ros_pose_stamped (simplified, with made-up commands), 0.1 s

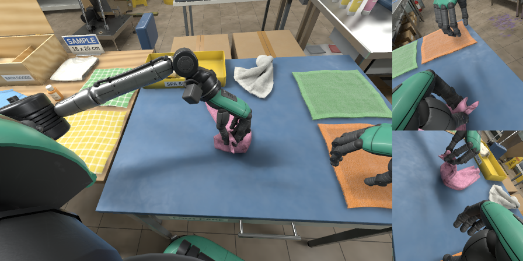R 428 -149 907, 0 0 -100, 34 94 -1, 47, tips 15 16 125, 21 78 125, 4 78 126, -12 78 122, -28 80 109. L 404 102 888, -26 -13 -96, -45 89 0, 4, tips 15 -33 125, 22 -51 126, 6 -53 126, -13 -49 123, -28 -49 109. Base. Head 29 45. Camera 149 39 1270, 51 34 -79, 47 -88 -8
right_pose: {position: {x: 0.4279, y: -0.1486, z: 0.9071}, orientation: {x: -0.175, y: -0.985, z: 0.003, w: 0.002}}
right_gripper: {position: 0.0471}
right_thumb: {thumb_x: 0.0153, thumb_y: 0.0156, thumb_z: 0.1247}
right_index: {index_x: 0.0210, index_y: 0.0777, index_z: 0.1253}
right_middle: {middle_x: 0.0037, middle_y: 0.0777, middle_z: 0.1255}
right_ring: {ring_x: -0.0123, ring_y: 0.0781, ring_z: 0.1216}
right_little: {little_x: -0.0276, little_y: 0.0805, little_z: 0.1092}
left_pose: {position: {x: 0.4045, y: 0.1024, z: 0.8881}, orientation: {x: 0.231, y: -0.962, z: 0.035, w: 0.143}}
left_gripper: {position: 0.0038}
left_thumb: {thumb_x: 0.0154, thumb_y: -0.0329, thumb_z: 0.1255}
left_index: {index_x: 0.0222, index_y: -0.0509, index_z: 0.1259}
left_middle: {middle_x: 0.0062, middle_y: -0.0526, middle_z: 0.1259}
left_ring: {ring_x: -0.0132, ring_y: -0.0486, ring_z: 0.1226}
left_little: {little_x: -0.0277, little_y: -0.0491, little_z: 0.1093}
base: {forward: 0.0000, left: 0.0000, turn_left: 0.000}
head: {pan: 0.498, tilt: 0.781}

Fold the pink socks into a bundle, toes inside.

right_pose: {position: {x: 0.4279, y: -0.1485, z: 0.9070}, orientation: {x: -0.175, y: -0.985, z: 0.003, w: 0.002}}
right_gripper: {position: 0.0476}
right_thumb: {thumb_x: 0.0154, thumb_y: 0.0156, thumb_z: 0.1247}
right_index: {index_x: 0.0208, index_y: 0.0781, index_z: 0.1250}
right_ring: {ring_x: -0.0122, ring_y: 0.0775, ring_z: 0.1214}
right_little: {little_x: -0.0276, little_y: 0.0802, little_z: 0.1094}
left_pose: {position: {x: 0.4291, y: 0.1100, z: 0.8853}, orientation: {x: 0.232, y: -0.950, z: 0.050, w: 0.202}}
left_gripper: {position: 0.0000}
left_thumb: {thumb_x: 0.0207, thumb_y: -0.0768, thumb_z: 0.1028}
left_index: {index_x: 0.0178, index_y: -0.0267, index_z: 0.1134}
left_middle: {middle_x: 0.0051, middle_y: -0.0405, middle_z: 0.1190}
left_ring: {ring_x: -0.0128, ring_y: -0.0477, ring_z: 0.1218}
left_little: {little_x: -0.0278, little_y: -0.0490, little_z: 0.1093}
base: {forward: 0.0000, left: 0.0001, turn_left: 0.000}
